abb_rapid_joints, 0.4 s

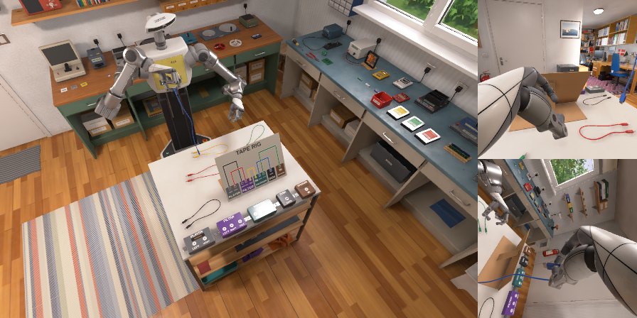R joints 82 43 -22 116 77 -87 -6, 606 -46 610, 58 10 -81, 13 97 21, 0, tips 18 42 122, 20 60 124, 7 49 68, -11 47 60. L joints 3 41 -7 138 31 -55 58, 562 253 248, 39 -59 -71, -92 -16 -37, 14, tips 16 -29 122, 18 -72 124, 7 -47 80, -11 -44 71. Torso joints 798. Base. Camera 1685 -165 1408, -56 23 -79, 40 92 -2
T_ROB_R: MoveAbsJ [82.0,43.2,-21.5,116.0,77.1,-86.8,-6.2], vmax, fine, tool0;
T_ROB_R: g_MoveTo 0.0;
T_ROB_R: Set_thumb [18.3,42.3,121.8];
T_ROB_R: Set_index [19.5,60.4,123.7];
T_ROB_R: Set_middle [7.3,49.1,67.7];
T_ROB_R: Set_ring [-11.2,47.1,60.1];
T_ROB_L: MoveAbsJ [2.8,41.1,-6.5,138.4,31.1,-55.4,58.0], vmax, fine, tool0;
T_ROB_L: g_MoveTo 14.4;
T_ROB_L: Set_thumb [16.1,-29.1,122.2];
T_ROB_L: Set_index [17.7,-72.4,123.6];
T_ROB_L: Set_middle [6.7,-47.0,80.2];
T_ROB_L: Set_ring [-10.7,-43.8,71.4];
Set_torso [798.4];
Set_base [0.0,0.0,0.0];

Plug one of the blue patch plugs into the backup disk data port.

T_ROB_R: MoveAbsJ [89.3,45.9,-21.8,103.4,77.7,-87.6,-20.3], vmax, fine, tool0;
T_ROB_R: Set_thumb [19.3,65.1,110.6];
T_ROB_R: Set_index [23.6,37.3,108.5];
T_ROB_R: Set_middle [7.3,49.1,67.8];
T_ROB_R: Set_ring [-11.2,47.0,60.2];
T_ROB_L: MoveAbsJ [2.8,41.1,-6.5,138.4,31.2,-55.4,58.0], vmax, fine, tool0;
T_ROB_L: g_MoveTo 14.1;
T_ROB_L: Set_thumb [15.8,-29.2,122.2];
T_ROB_L: Set_index [17.5,-71.6,123.8];
T_ROB_L: Set_middle [7.1,-47.5,80.9];
T_ROB_L: Set_ring [-10.7,-43.8,71.3];
